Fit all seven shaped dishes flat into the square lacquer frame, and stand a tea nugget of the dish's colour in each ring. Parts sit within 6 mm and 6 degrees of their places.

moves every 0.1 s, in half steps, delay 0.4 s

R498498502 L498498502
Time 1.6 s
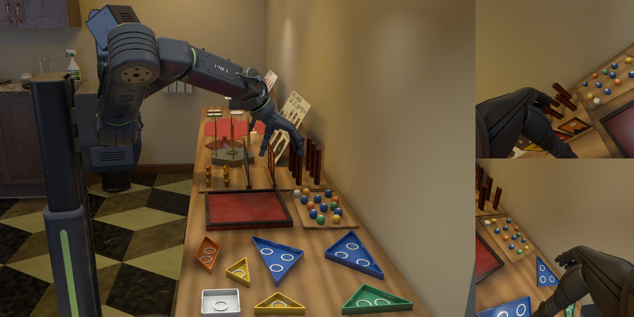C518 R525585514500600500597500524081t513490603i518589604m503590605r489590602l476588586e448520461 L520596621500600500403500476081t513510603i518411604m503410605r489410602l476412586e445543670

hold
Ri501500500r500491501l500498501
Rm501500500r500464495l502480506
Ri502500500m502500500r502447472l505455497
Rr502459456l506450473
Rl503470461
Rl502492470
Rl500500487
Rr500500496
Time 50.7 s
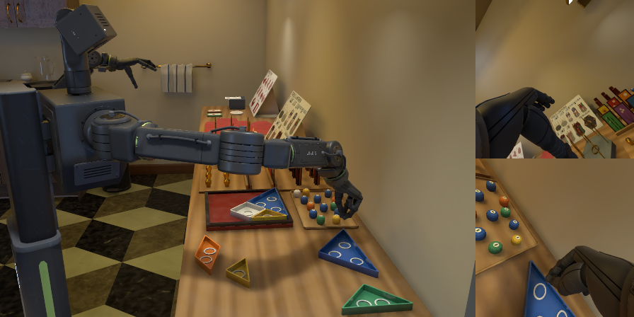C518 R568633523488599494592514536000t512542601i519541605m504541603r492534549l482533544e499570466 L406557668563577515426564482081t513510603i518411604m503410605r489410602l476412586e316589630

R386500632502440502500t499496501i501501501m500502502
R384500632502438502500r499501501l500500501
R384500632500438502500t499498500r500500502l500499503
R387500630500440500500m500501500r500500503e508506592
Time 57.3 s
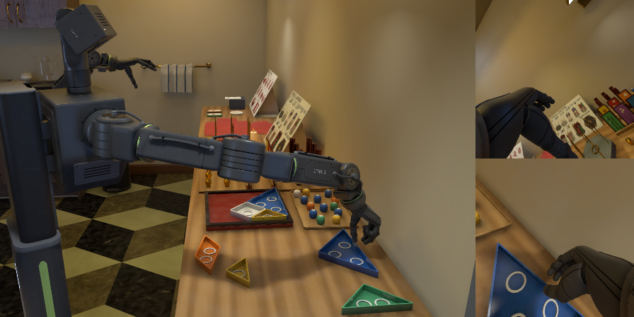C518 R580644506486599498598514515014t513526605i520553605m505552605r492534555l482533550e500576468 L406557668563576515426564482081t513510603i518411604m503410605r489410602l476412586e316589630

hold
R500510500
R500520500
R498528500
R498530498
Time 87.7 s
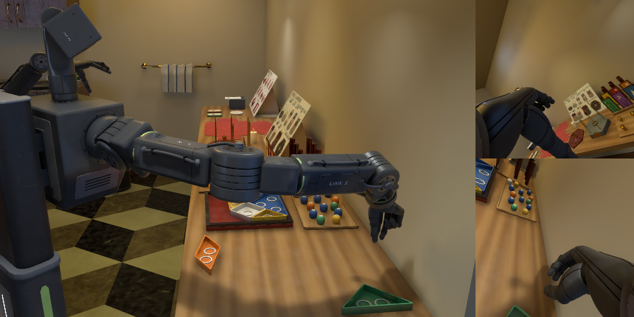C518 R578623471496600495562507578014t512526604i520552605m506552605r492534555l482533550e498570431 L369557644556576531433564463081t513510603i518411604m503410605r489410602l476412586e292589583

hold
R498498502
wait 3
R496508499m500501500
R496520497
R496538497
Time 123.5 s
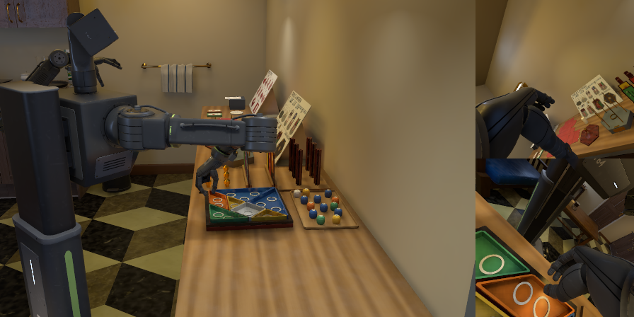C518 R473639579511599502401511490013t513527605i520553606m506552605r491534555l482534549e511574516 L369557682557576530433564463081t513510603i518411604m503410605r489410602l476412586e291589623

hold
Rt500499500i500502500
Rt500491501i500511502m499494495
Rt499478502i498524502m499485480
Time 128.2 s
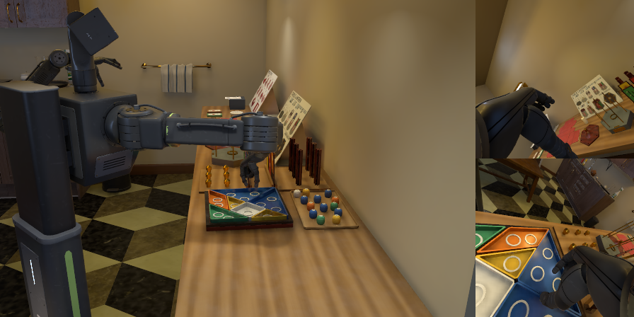C518 R510636588510598485438517577022t513515604i513562605m505537563r491534555l482533550e511571507 L369557682557576530433564463081t513510603i518411604m503410605r489410602l476412586e291589622

R612500519514588498500
R610500519517588495500e502496516
R611500517519586493500e503492523
R608498519522586489500
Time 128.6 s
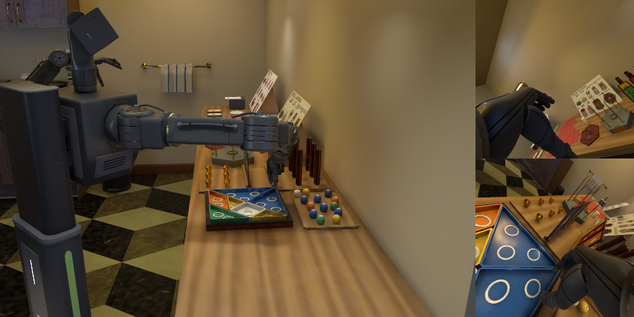C518 R530636592501599485483515597022t513515604i513564605m505537563r491534555l483533550e511571508 L369557682557576531433564463081t513510603i518411604m503410605r489410602l476412586e291589622

R606498519522582487500
R598498519521578483500
R588498518519570483500
R576500516517564482500
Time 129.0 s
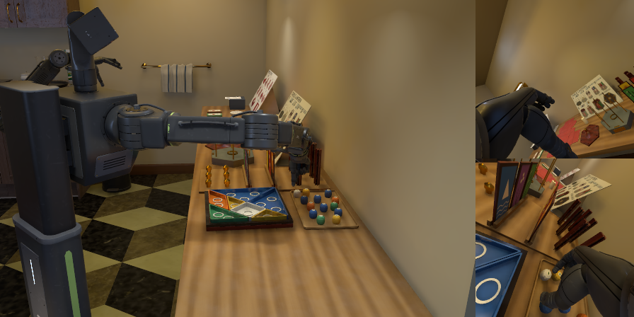C518 R549637595497600495534506594023t513514604i513564605m505537563r491534555l483533550e511571511 L369557682557576531433564463081t513510603i518411604m503410605r489410602l476412586e291589622

R565500514513554484500
R555506513508546485500
R541516510506534487500
R529530507504526488500
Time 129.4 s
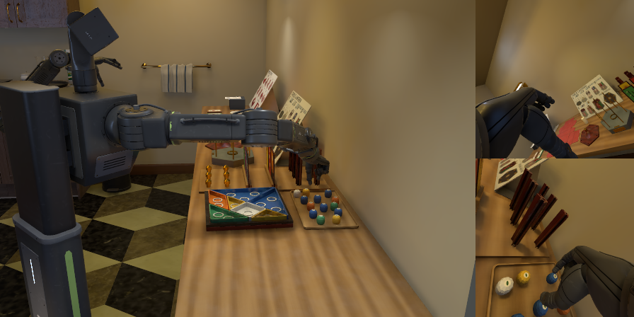C518 R565637599505600506571492570023t513514604i513564605m505537563r491534555l483533550e511571517 L369557682557577531433564463081t513510603i518411604m503410605r489410602l476412586e291589622

R517536505503516492500
R510536502503510494500
R506526501
R500516498500502498500
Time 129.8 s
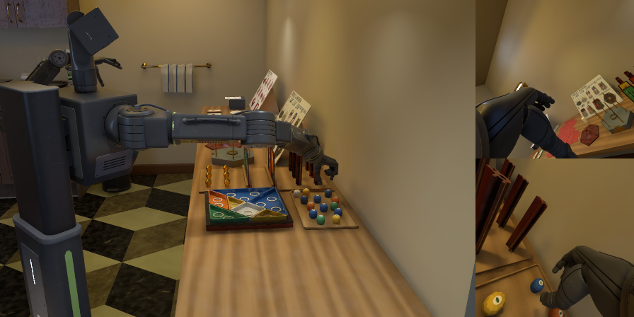C518 R575638601514599509586483549023t513514604i513564605m505537563r491534555l483533550e511573524 L369557682557577531433564463081t513510603i518411604m503410605r489410602l476412586e291589622

R500506498
R498502498
hold
hold
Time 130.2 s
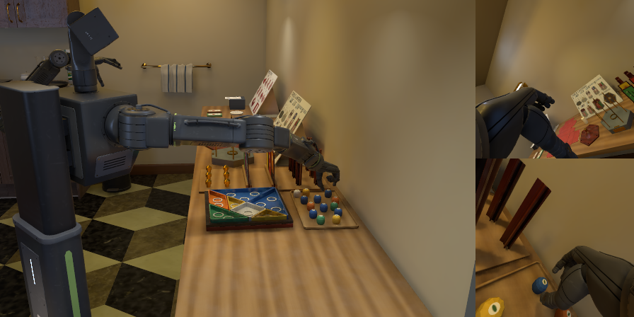C518 R577644602518598509588480543023t513514604i513564605m505537563r491534555l483533550e510578528 L369557682557577531433564463081t513510603i518411604m503410605r489410602l476412586e291589622

hold
R498508502
R499516504e495506517
R499522506
R499522506
R498520502
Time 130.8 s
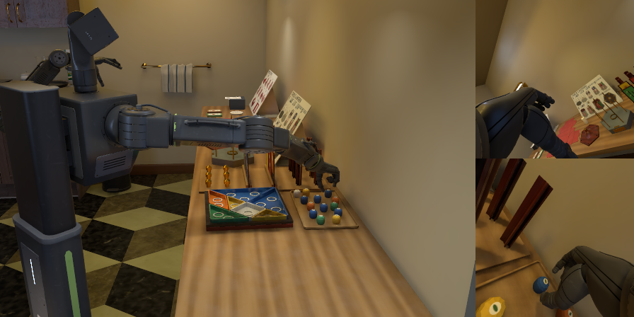C518 R577645602518598509588480543023t513514604i513564605m505537563r491534555l483533550e510578529 L369557682557576531433564463081t513510603i518411604m503410605r489410602l476412586e291589622

R500514500t500503500i500497500
Rt500508500i500495500
Rt500510500
R498500498t500504500i500495500
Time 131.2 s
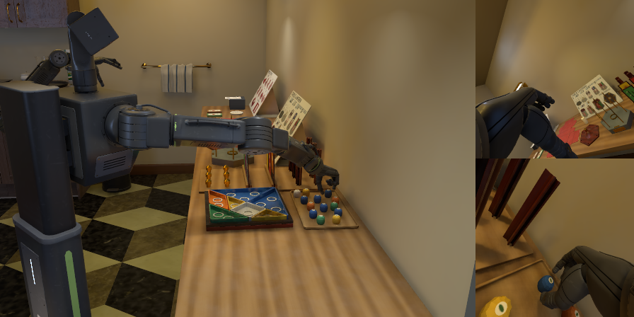C518 R577648603518598509588480543023t513514604i513564605m505537563r491534555l483533550e509580532 L369557682557577531433564463081t513510603i518411604m503410605r489410602l476412586e291589622

Rt500503500i500495500
Rt500501500i500498500
Rt500506499i500495499m500500498r500500499l500500499
Rt501511497i501491497m500500497r500500497l500500498
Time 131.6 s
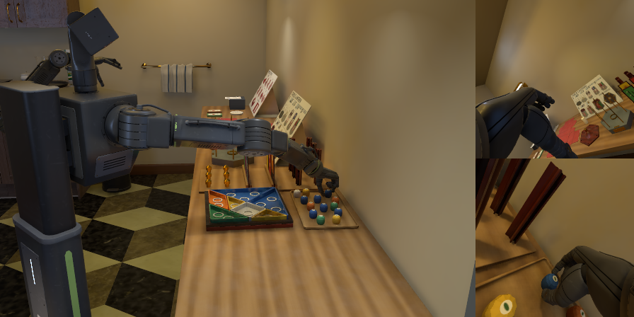C518 R577650603518598509588480543015t513521604i513560605m505537563r491534555l483533550e509581533 L369557682557576531433564463081t513510603i518411604m503410605r489410602l476412586e291589622

R498496498
R498482498t501511497i502490497m500500497l501500498
R498464498r500500498l501500498
R490448496m500500497r500500498
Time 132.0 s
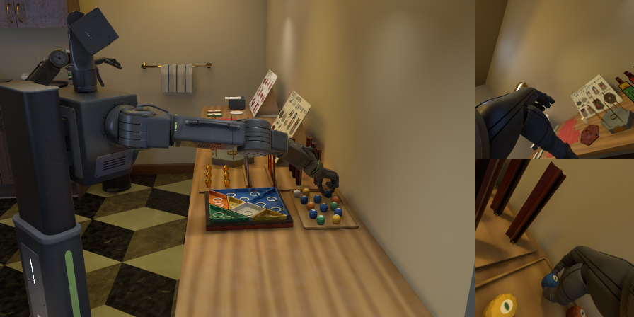C518 R577650603518598509588480543012t513523604i513558605m505537562r491534555l482533550e509581532 L369557682557576531433564463081t513510603i518411604m503410605r489410602l476412586e291589622

R481442495500498500500i501490498r500500498l500500498
R452454495500494500500
R422472494500488500500m500500497r500500498l500500498e509466445
R388490493500482500500
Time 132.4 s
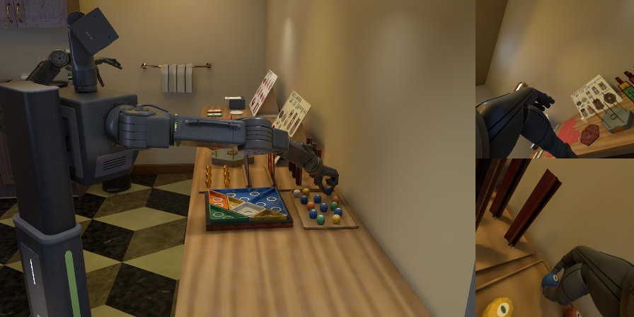C518 R577647603518598509588480543011t513524604i513557605m505537558r492534552l483533547e509580531 L369557682557577530433564463081t513510603i518411604m503410605r489410602l476412586e291589622

R362498491500478500500
R346500490500476502500m500501498r500501498l500501499
R338498489500476502500
R336500489500474502500e499498455
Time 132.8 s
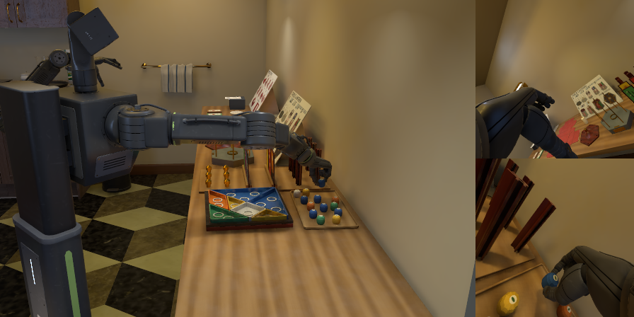C518 R568640603518598510586479547011t513524604i513557605m505537555r492534550l482533545e511574524 L369557682557576530433564463081t513510603i518411604m503410605r489410602l476412586e291589622

R338500489500474502500e499500469
R354500489500476502500e499500482
R376500491500480502500e499502492
R406502494500486502500
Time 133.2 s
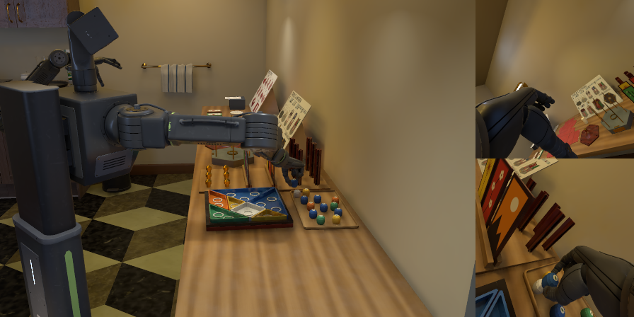C518 R543639601517598512579479558011t513524604i513557605m505538553r492534548l482534544e511573513 L369557682557576530433564463081t513510603i518411604m503410605r489410602l476412586e291589622

R432502496500490502500
R458502496
R476502496500496502500
hold
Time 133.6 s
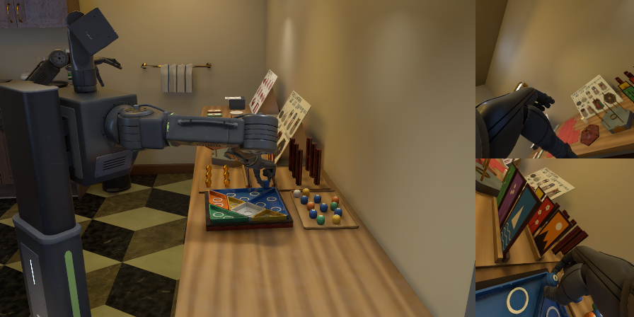C518 R519639600516598514571479568011t513524604i513557605m505538553r492534548l482534544e511573509 L369557682557576530433564463081t513510603i518411604m503410605r489410602l476412586e291589623

hold
hold
hold
R498508498
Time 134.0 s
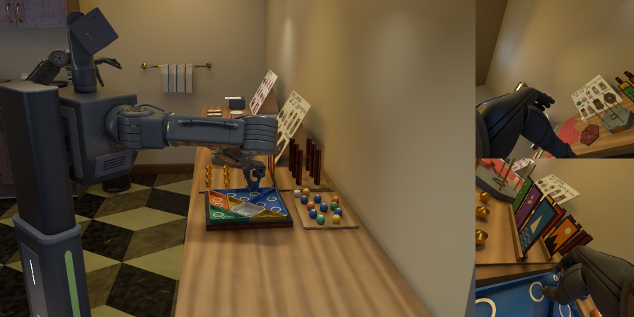C518 R512640599515598514568479570011t513524604i513557605m505538553r492534548l482534544e511573509 L369557682557577530433564463081t513510603i518411604m503410605r489410602l476412586e291589622

R499518496
R499524496
R499526494
R499522496
R499518496
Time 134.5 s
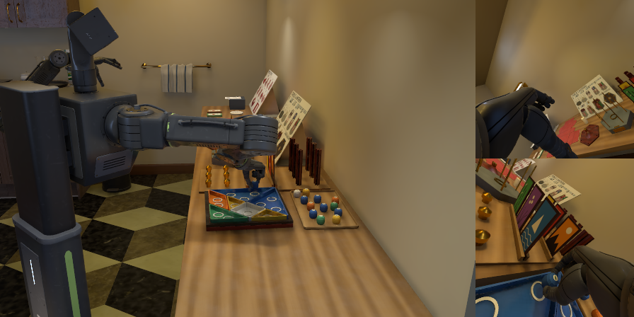C518 R511641599514598514568480570011t513524604i513557605m505538553r492534548l482534544e511574509 L369557682557576530433564463081t513510603i518411604m503410605r489410602l476412586e291589622

R500512498
R500506498t501508498i501492498r500501500l500501499
R500502498t500503500i500497500l500501500
Rt500499500i500501500r500499500l500499500
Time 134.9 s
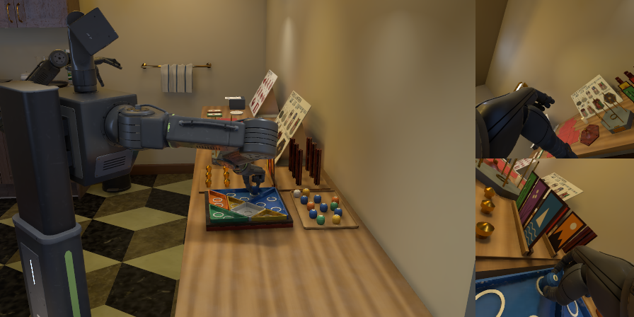C518 R511645599514598514568480570011t513524604i513557605m505538553r492534548l482534544e511576509 L369557682557576530433564463081t513510603i518411604m503410605r489410602l476412586e291589622

Rt500499500i500501500r500499500l500499500
Rt500498500i500501500
Rt500498500i500501500
Ri500501500
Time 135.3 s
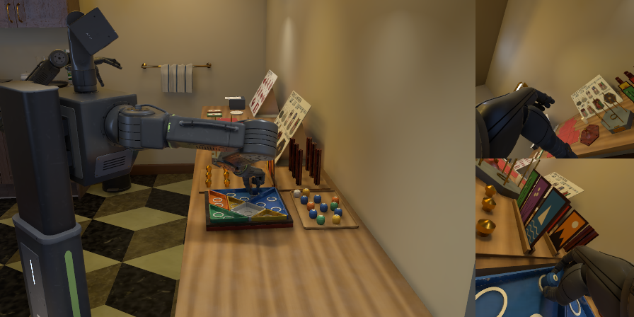C518 R511646599514598514568480570012t513523604i513558606m505538553r492535548l482535543e511577510 L369557682557576530433564463081t513510603i518411604m503410605r489410602l476412586e291589622

Rt500498500l500500501
R500496498t500498500m500499504r500500503
R500484498t500498500m500498506r500499503l501499504
R500470498m500499506r500500506
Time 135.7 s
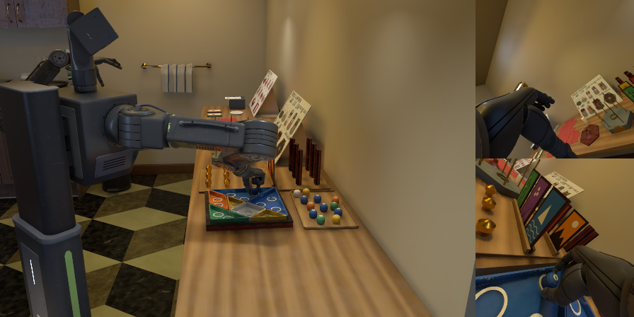C518 R511646599514598514568480570016t513521604i513560606m505538553r492534548l481534543e511577510 L369557682557576530433564463081t513510603i518411604m503410605r489410602l476412586e291589622

R511462496m500500505
R526464492500500502500t500497500i500502500m500501504l500500501e500472484
R565474484495500505500t500496500i500504500r500500502l500500501
R605488474493500509500l500500501
R639494467490500511500l500500501
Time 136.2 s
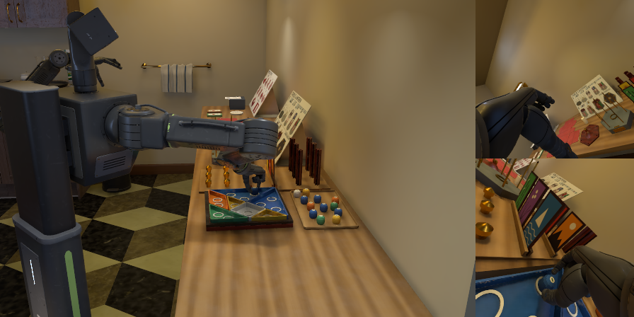C518 R512643599514598515568480570017t513519604i513560606m505536559r492533553l482533547e511576509 L369557682557576530433564463081t513510603i518411604m503410605r489410602l476412586e291589622

R656498461488500510500l500500502
R650502462490500511500e499478504
R632508468491500509500
R599514477
